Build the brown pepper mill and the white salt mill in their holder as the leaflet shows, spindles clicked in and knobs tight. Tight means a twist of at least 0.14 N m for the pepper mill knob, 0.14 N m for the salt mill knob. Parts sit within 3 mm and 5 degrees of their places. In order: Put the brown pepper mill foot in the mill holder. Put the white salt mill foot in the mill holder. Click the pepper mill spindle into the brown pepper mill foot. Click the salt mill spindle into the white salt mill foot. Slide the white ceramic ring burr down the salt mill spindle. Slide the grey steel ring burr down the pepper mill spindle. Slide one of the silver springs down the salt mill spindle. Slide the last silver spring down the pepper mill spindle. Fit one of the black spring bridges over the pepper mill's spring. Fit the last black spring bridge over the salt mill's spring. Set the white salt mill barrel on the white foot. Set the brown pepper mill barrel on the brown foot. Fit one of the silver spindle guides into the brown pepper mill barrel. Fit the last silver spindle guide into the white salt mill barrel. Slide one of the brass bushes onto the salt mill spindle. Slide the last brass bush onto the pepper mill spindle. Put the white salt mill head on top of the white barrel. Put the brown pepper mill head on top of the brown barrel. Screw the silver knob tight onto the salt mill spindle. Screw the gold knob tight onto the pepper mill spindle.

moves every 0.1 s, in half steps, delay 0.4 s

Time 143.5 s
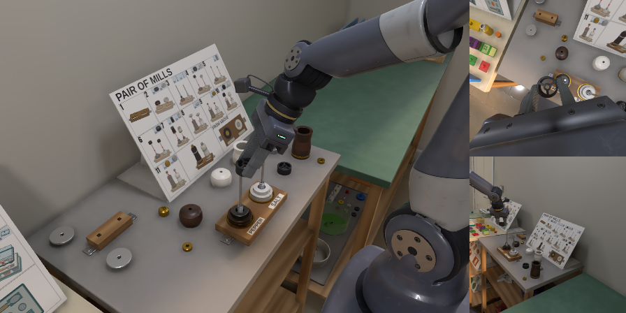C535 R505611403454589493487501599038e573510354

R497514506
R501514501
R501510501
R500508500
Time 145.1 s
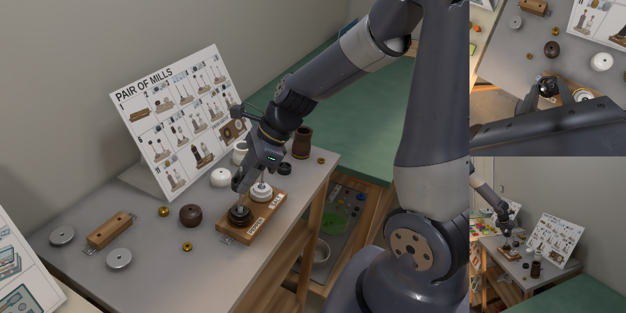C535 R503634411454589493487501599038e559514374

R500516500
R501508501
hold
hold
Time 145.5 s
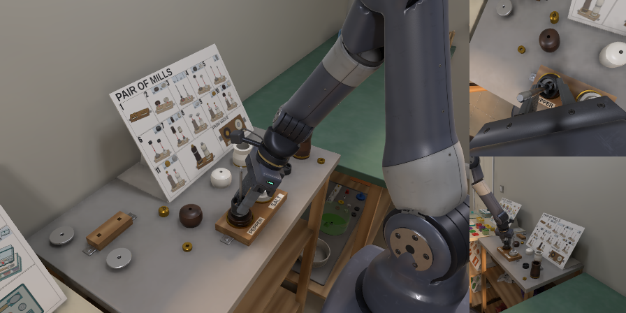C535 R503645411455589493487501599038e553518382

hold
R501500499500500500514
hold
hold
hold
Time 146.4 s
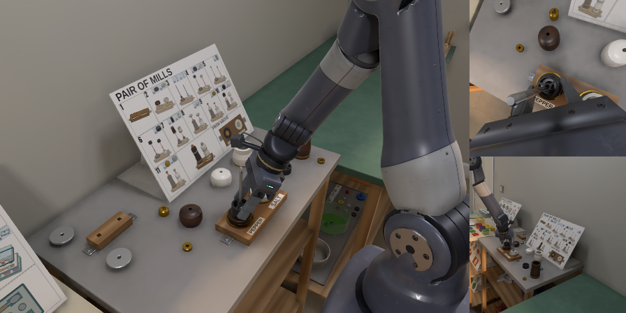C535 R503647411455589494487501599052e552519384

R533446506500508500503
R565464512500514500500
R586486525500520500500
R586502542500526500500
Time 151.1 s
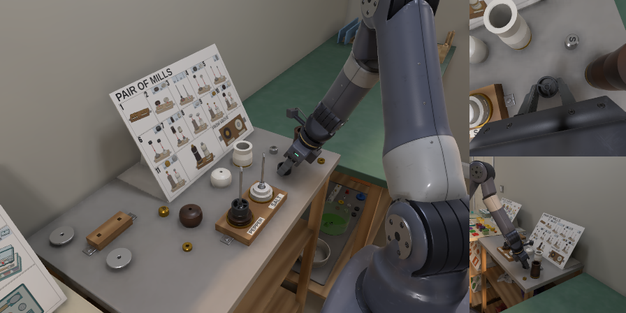C535 R535658464462589524554500584039e564531409

R478424441500468500500
R477426437500466500500
R475426439499466501500
R477426437499466501500
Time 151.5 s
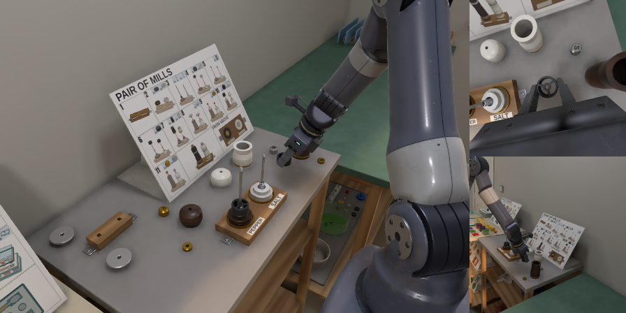C535 R533644459460589520545500589039e566522396

R478430441499468501500
R481444453500474500500
R488460466499480499500
R492480482
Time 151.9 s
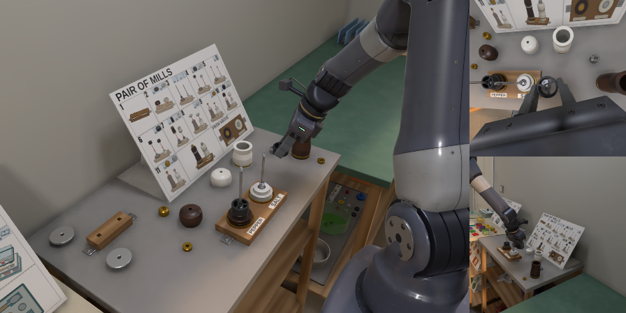C535 R528628446456589510522500597039e568515380

hold
R500500500
hold
hold
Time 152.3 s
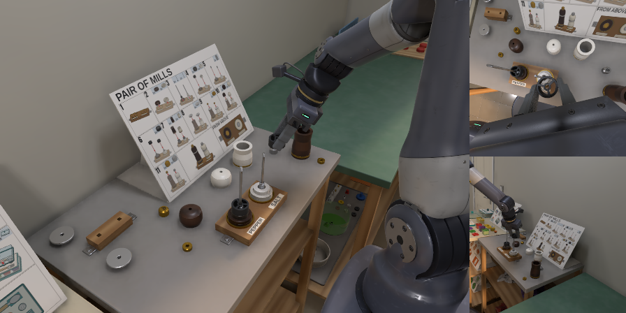C535 R524617437455589502505500600039e569512372

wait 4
R487500493
R473502485
R467508480
R470512483
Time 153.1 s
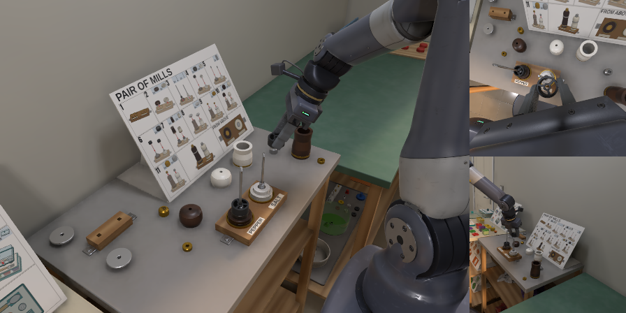C535 R524617436455589502505500600039e569512372

R480516489
R493516496
R501514499
R503510500
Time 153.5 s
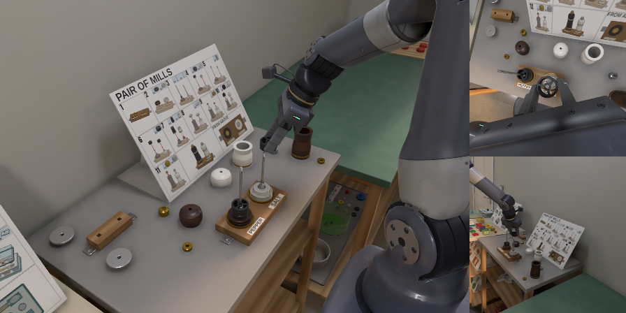C535 R518619433455589502505500600039e567512371

hold
hold
hold
R500514500
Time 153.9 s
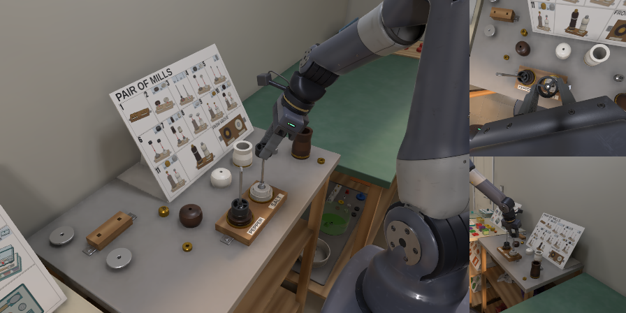C535 R517622432455589502505500600039e566513373

R500534500
R500556500
R500568500
R501572499
R501568499501500501500
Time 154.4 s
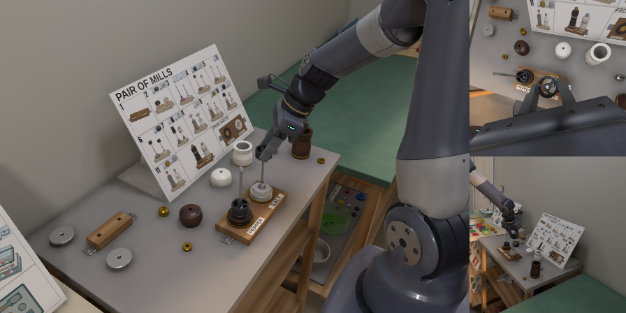C535 R517624432455589502505500600039e566513374

R501554499
R501536499
R500520500
R500512500
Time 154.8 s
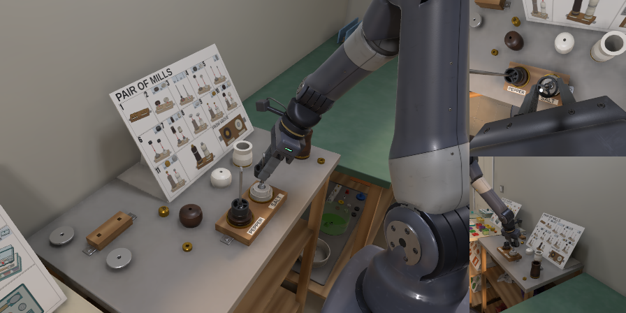C535 R517641432455589502505500600039e560519387

hold
R501502499
hold
hold
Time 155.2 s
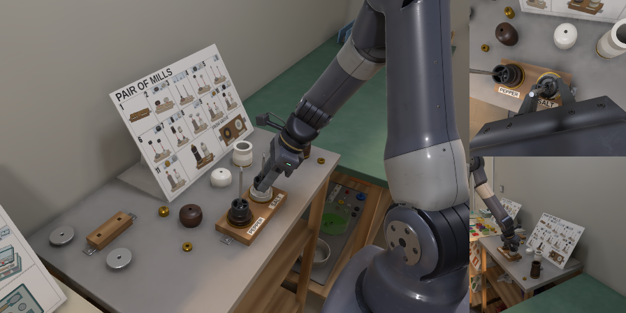C535 R517646433455589502505500600039e558521392

R500500500500500500513
hold
hold
hold
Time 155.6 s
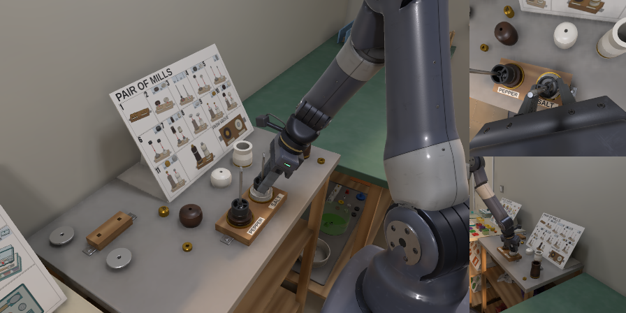C535 R517647432455589502505500600039e558521392

R501492499
R501482499
R497464500
R487442505
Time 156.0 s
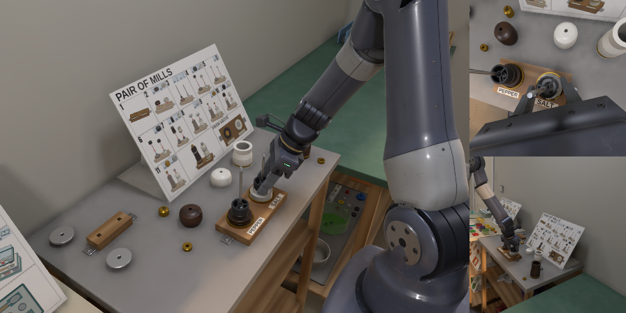C535 R517647432455589502505500600052e558521392

R464438513500502500517
R430458522499504499500
R422480545499508499500
R439492574500510500500
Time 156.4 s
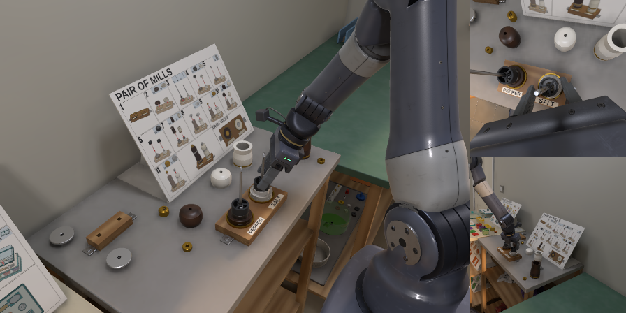C535 R516641433455589502505500600052e560520389

R471496596500512500500
R499498603500512500500
R518502604501510501500
R522506603503510500500
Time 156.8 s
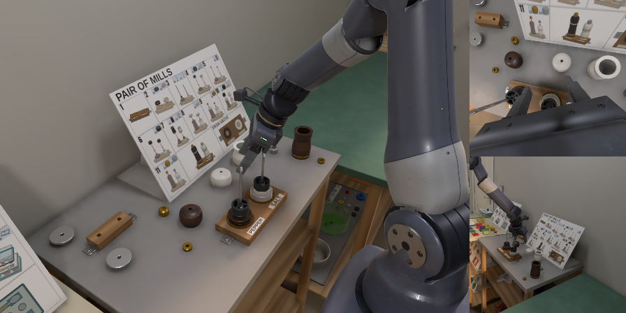C535 R503633440456589504509501600069e556519386

R520514587501510499500
R513526556500506500500
R507526531
R503512511
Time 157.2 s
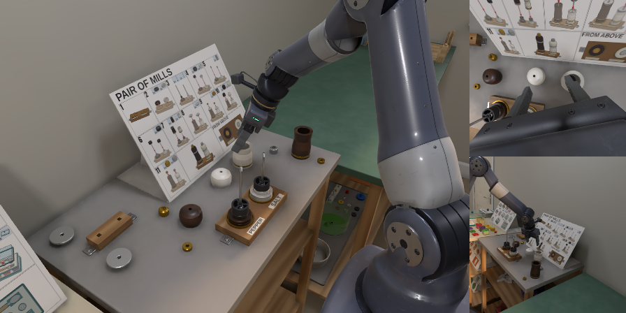C535 R503634463456590507517500599069e554526397

hold
hold
hold
hold
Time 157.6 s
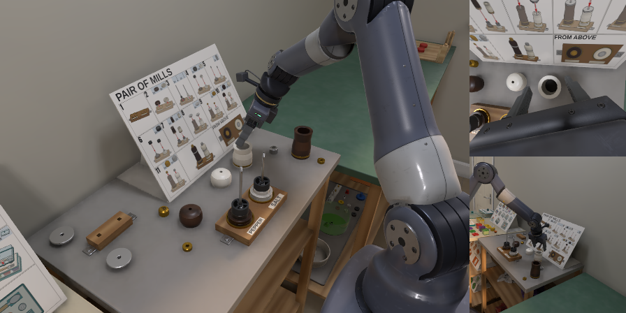C535 R505638474456590509521501598069e553533407

hold
R501498496500502500500
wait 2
R500498500
hold
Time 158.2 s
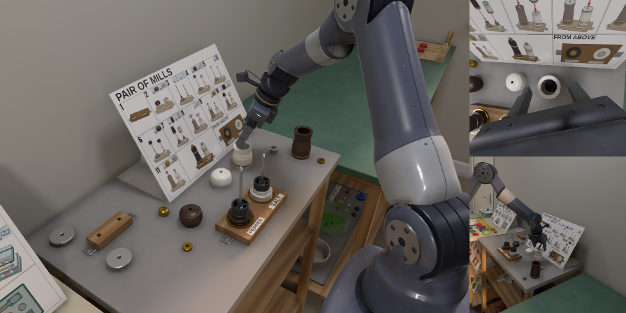C535 R505638474457590509521500598069e553533407

R501500499
R503514497
R506528497501500499500
R504540498
R503544497
R501536499
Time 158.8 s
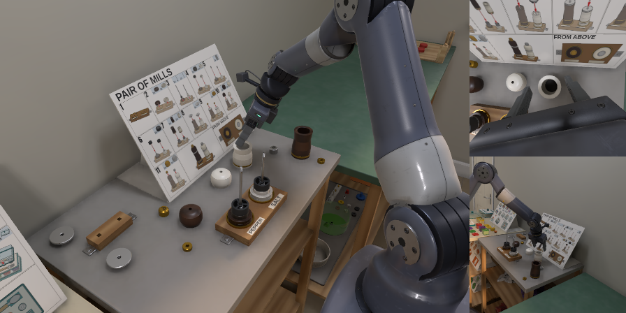C535 R505638474457590509522500598069e553533407

R501520499
R501506499
hold
hold
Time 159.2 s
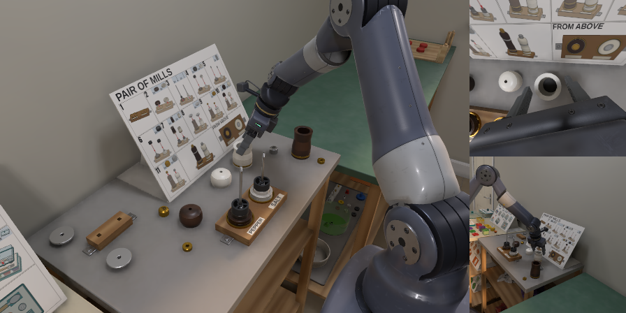C535 R506647473457590510522500598069e552536411

R501498499500500500460
R501498499500500500460
R501498499500500500460
R500500500500500500460
R500500500500500500460
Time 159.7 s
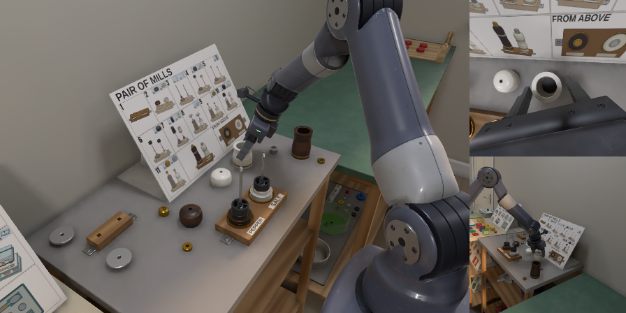C535 R506649473457590510522500598069e552537411

R501500499500500500490
R501500499500500500490
R501500499500500500490
hold
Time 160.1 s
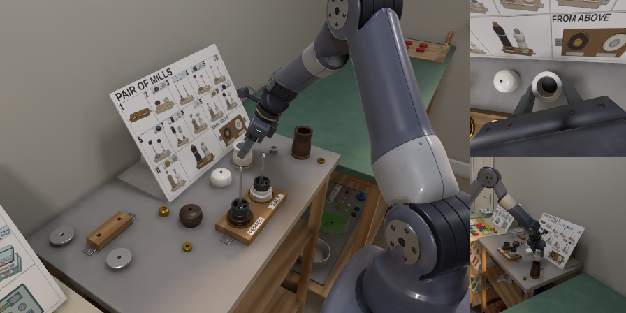C535 R506649473457590510522500598053e552537411

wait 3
R501478496
R505452491500498500500
R518430475500496500500
R531420458500494500500
R542418443500490500500
R546426436500488500500
R547428432500488500500
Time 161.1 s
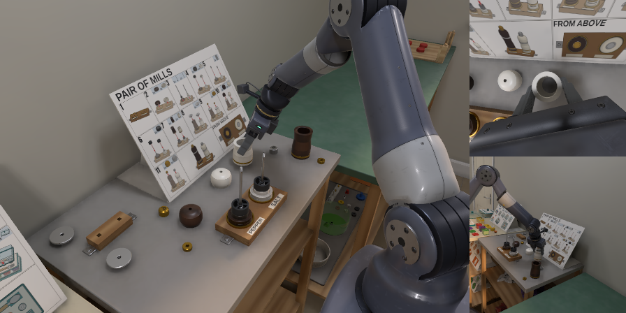C535 R507642472457590509521500598053e554532406

R547430432500490500500
R549430433499490499500
R546434436497490500500
R539444446497490500500
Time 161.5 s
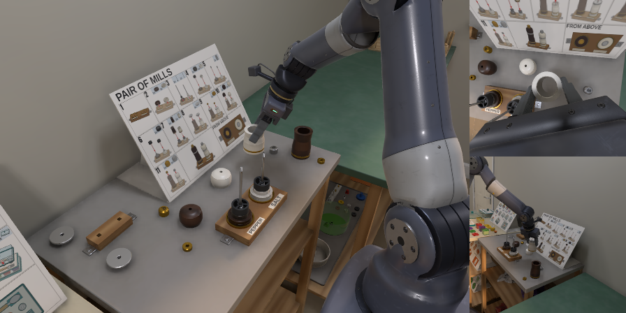C535 R515626460457590507514499599053e562520390

R528460461500492500500
R516478480
hold
hold
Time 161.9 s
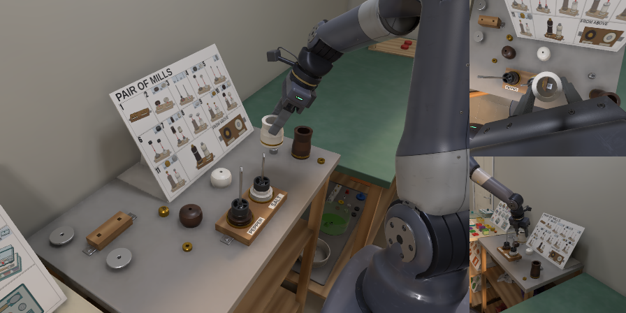C535 R524613447456590504508499600053e568514377

hold
hold
hold
hold
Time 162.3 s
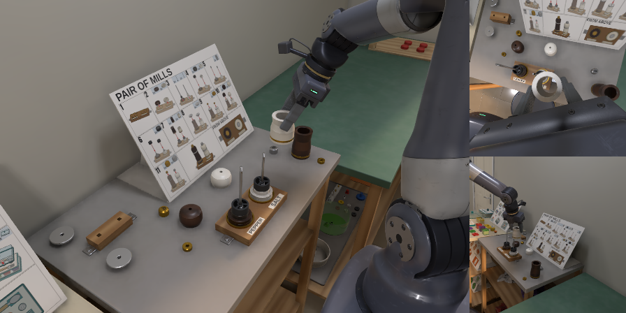C535 R528607442456590502504499600053e570512370

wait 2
R485500489
R469504474499500499500
R453510456
R446522449
R463548466
R488574486
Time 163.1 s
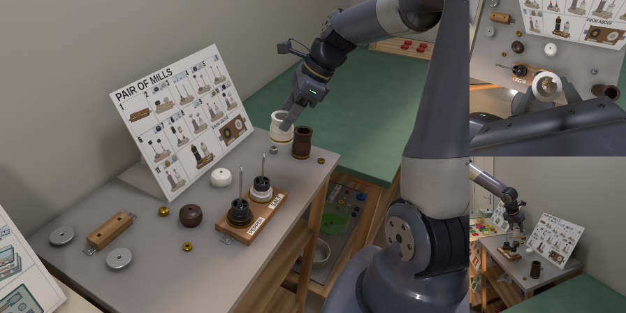C535 R526608441456590502504499600053e570512369

R500584497
R503578500
R501558499
R500536500
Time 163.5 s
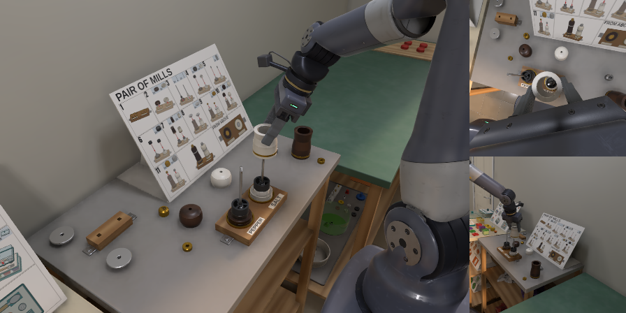C535 R517613433457590502504500600053e568512368

R501522499
R503514500
hold
R500500500
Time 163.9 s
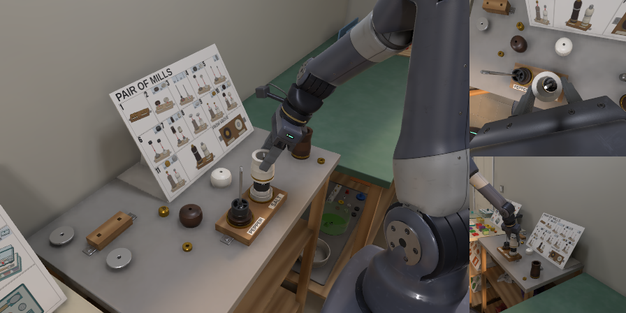C535 R517631432457590502504500600053e563515380

hold
hold
R500508500
R500518500
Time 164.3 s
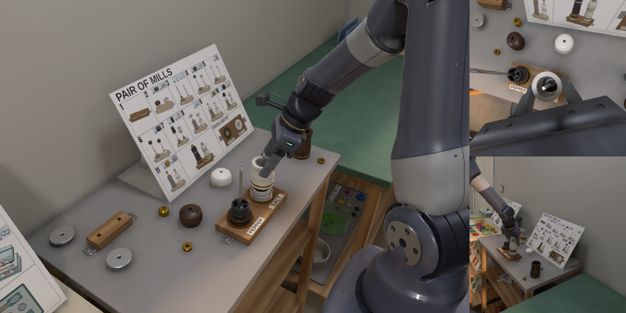C535 R517633432457590502504500600053e563516381

R501524499
R501522499
R501516499
R500512500
hold
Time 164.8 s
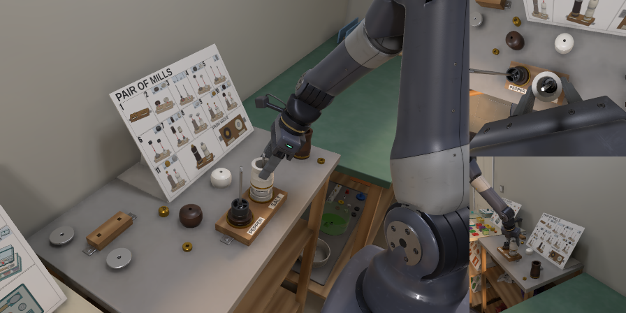C535 R517636433457590502504500600053e561517384

hold
hold
R501500499500500500513
hold
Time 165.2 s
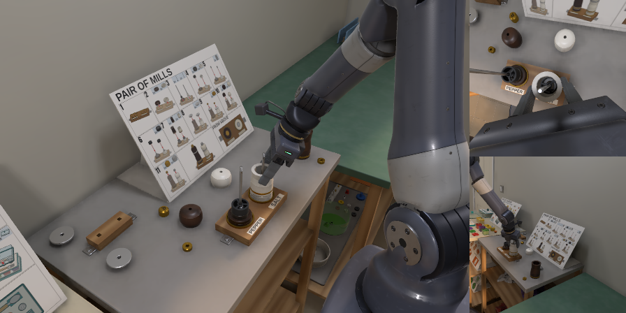C535 R517640432457590502504500600053e560518386

hold
hold
R500494500
R500484500
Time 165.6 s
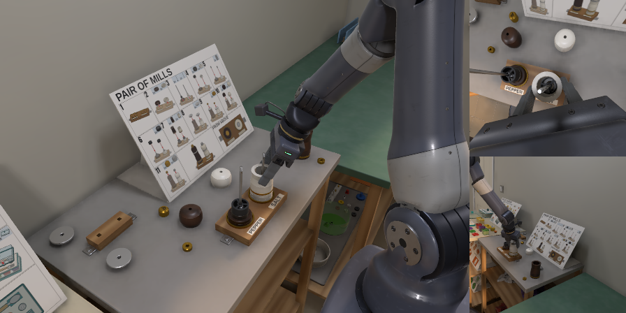C535 R517640432457590502504500600061e561518386

R504464504
R512442508500502500500
R528440526500510500503
R551456551500518500500
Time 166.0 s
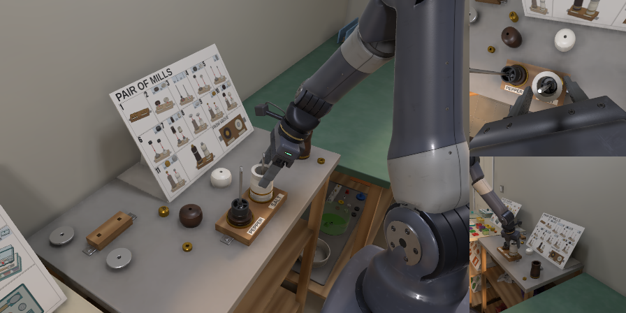C535 R517639432457590502504500600066e561518385

R569476570499522501500
R575492578500524500500
R571502582500526500500
R561504587500526500500
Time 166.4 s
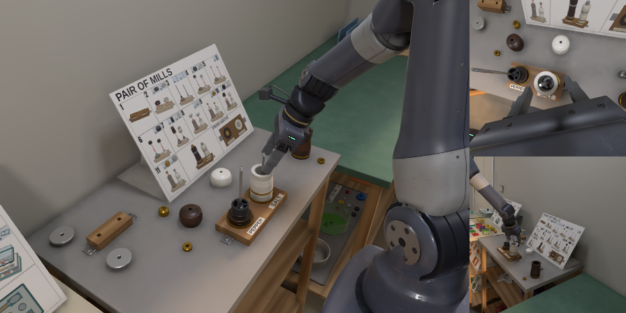C535 R520629435457590503507500600069e565515379

R553504593501526499500
R546504600501528499500
R536506602501526499500
R529510601501526499500
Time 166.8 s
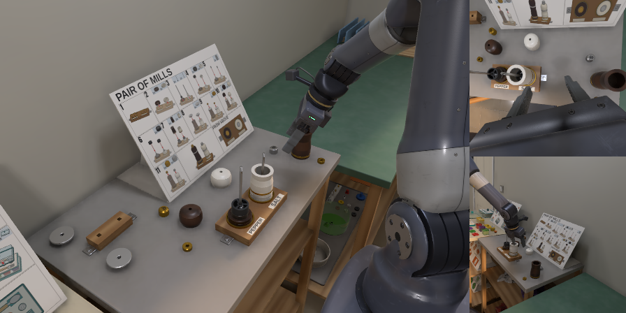C535 R537626454457590511527501596069e570517387

R523518584500522500500
R515528558500514500500
R507526528501506499500
R502514510
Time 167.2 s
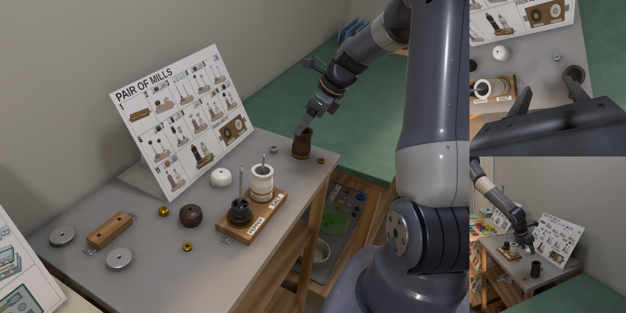C535 R546627475461590519545500589069e572524399

hold
hold
hold
R500498497
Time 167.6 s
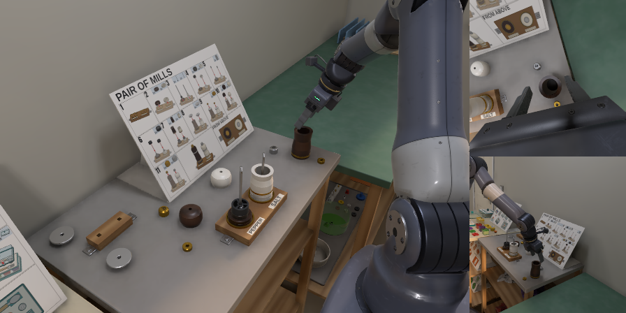C535 R549633486463590522553501585069e572528406

hold
R498498496
hold
R500498497
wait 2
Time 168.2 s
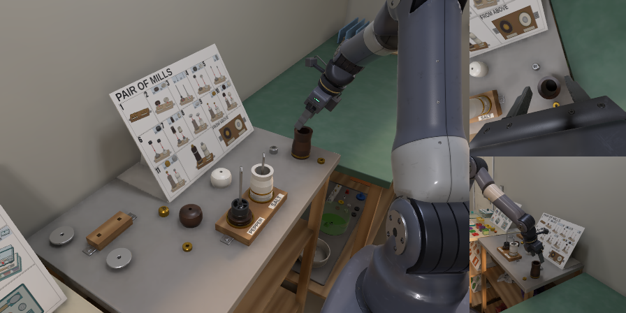C535 R549633486463590523553500585069e572528406

R504514496501502501500
R507530493
R505542494
R503544497
R501534499
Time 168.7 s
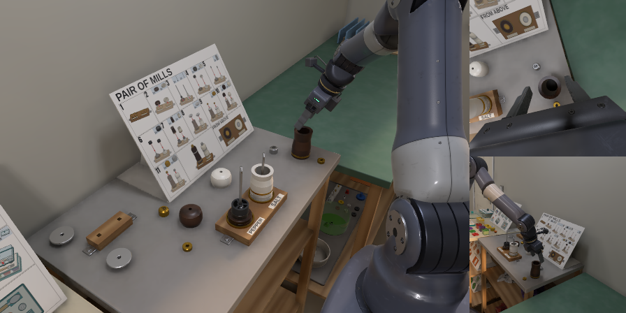C535 R549634486463590524554500584069e573528406

R501520499
R501508499
R500502497
hold
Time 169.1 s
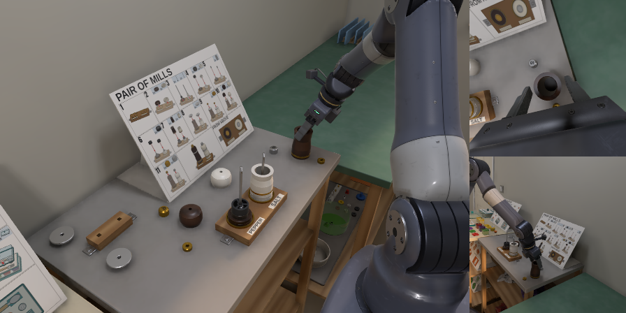C535 R550642485463590524554500584069e573532410

R499498499500500500460
R500498500500500500460
R500498500500500500460
R501500499500500500460
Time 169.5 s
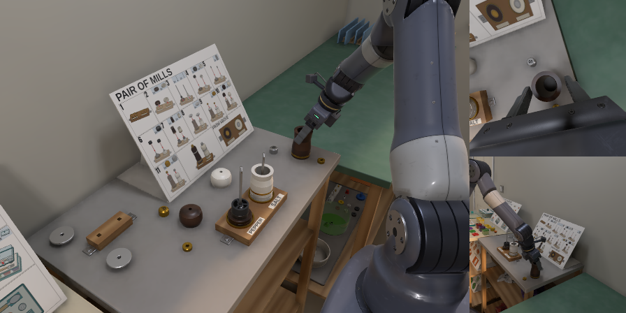C535 R550644485463590524554500584069e573532410

R500500497500500500490
R500500497500500500490
R500500497500500500490
hold
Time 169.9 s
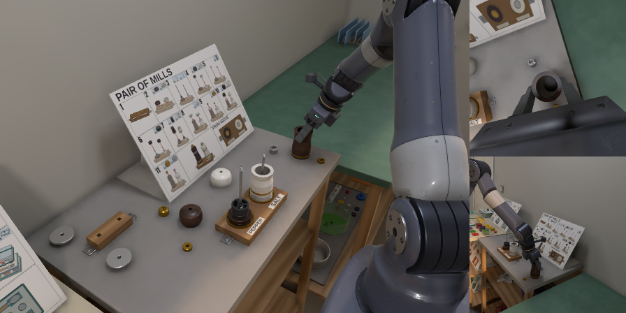C535 R550643485463590524554500584053e573532410

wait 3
R498478496
R497454489500498500500
R489432468500490500500
R480424446500484500500
R475426430500480500500
R470432420500478500500
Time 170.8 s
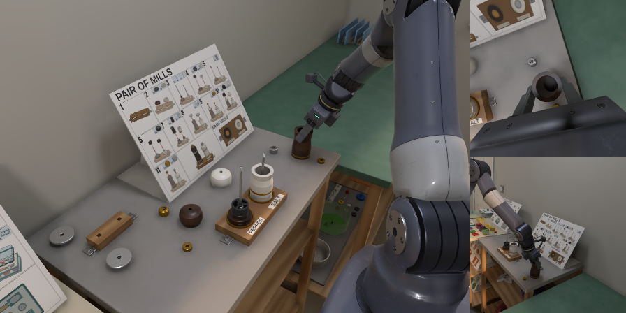C535 R550641484463590524554500584052e573530407

R469436416499476501500
R470436415499474501500
R470438415500474500500
R469438416500476500500
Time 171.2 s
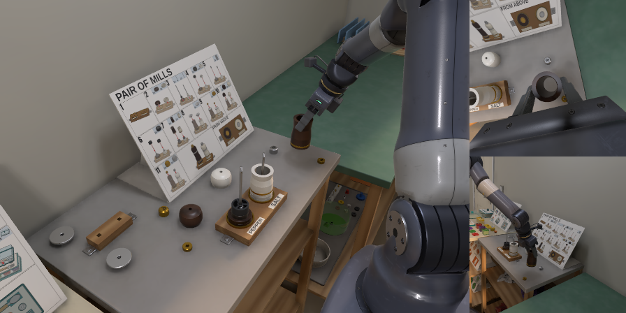C535 R546627475461590520545500589052e572522396

R467440415499476501500
R465440415499474501500
R456446415500474500500
R448456418500472500500
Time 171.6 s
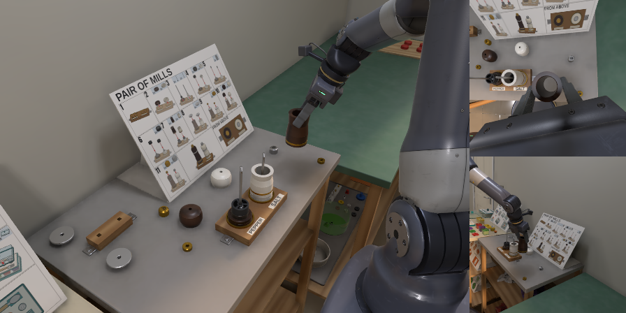C535 R538612454458590512526499596052e572513374

R436468422499472501500
R431478430499474501500
R439488445499478501500
R452496463499484501500
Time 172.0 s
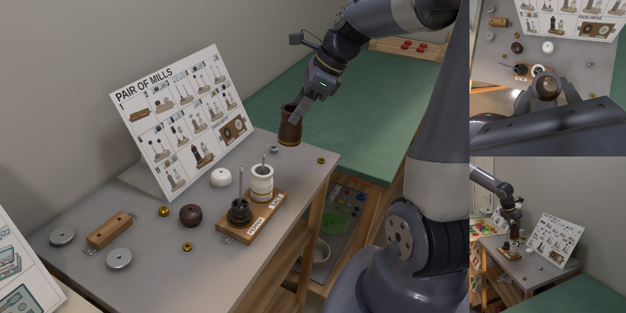C535 R530600436456590504508499600052e573510358

R473498483499492501500
hold
R500500500
hold
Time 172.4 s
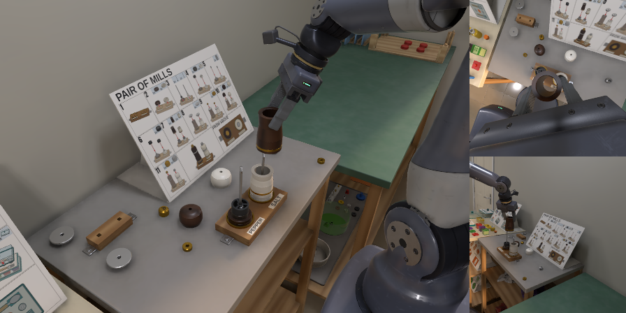C535 R517596422456590496490500599052e574510354

R499500499
R488500489
R474502475
R458508460501498499500
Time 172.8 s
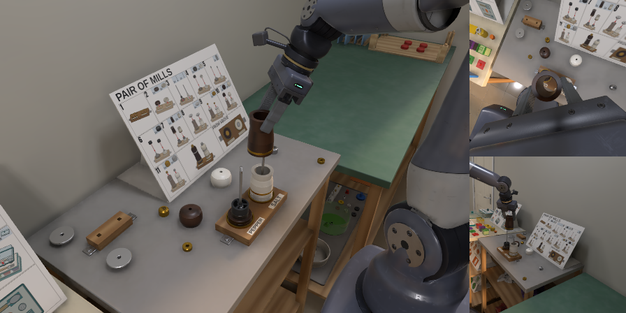C535 R514596421456590495488500599052e573510354

R452518455
R465544467500500500500
R484568485
R497580497
